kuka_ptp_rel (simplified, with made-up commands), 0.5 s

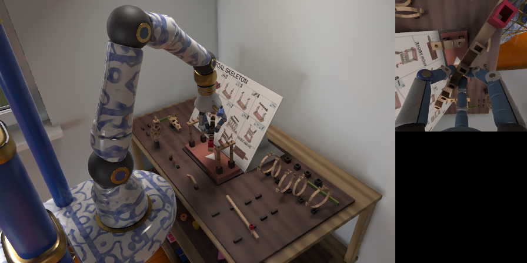R joints 1 15 15 115 -7 49 -118, 452 78 204, 3 -2 -100, -72 69 -4, 15, tips 0 -20 147, 11 8 144, -10 8 145. Torso joints 508. Base. Camera -122 -633 833, 48 66 -57, 78 -62 -6

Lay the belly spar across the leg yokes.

PTP_REL {A1 -0.51, A2 4.06, A3 4.25, A4 -5.36, A5 -3.22, A6 1.94, A7 -14.33}
GRIP(0.4)
